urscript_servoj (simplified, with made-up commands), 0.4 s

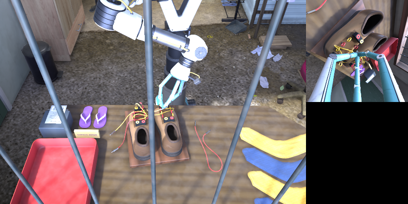R joints 105 25 -116 109 -105 93 -26, 491 -160 959, 28 -47 -84, 25 -80 54, 0, tips 0 -4 199, 6 5 198, -4 3 199. Torso joints 397. Base. Camera 1298 -304 1835, -69 8 -72, 14 99 -2
servoj([1.8349, 0.4405, -2.0302, 1.9077, -1.8381, 1.6294, -0.4486])
rq_move(255)
set_thumb([0.000, -0.004, 0.199])
set_index([0.006, 0.005, 0.198])
set_middle([-0.004, 0.003, 0.199])
set_torso([0.397])
set_base([0.000, 0.000, 0.0000])

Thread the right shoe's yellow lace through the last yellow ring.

servoj([1.9169, 0.5082, -1.9749, 2.0297, -1.6762, 1.7187, -0.4772])
rq_move(250)
set_thumb([0.000, 0.006, 0.195])
set_index([-0.005, -0.003, 0.193])
set_middle([0.009, -0.005, 0.193])
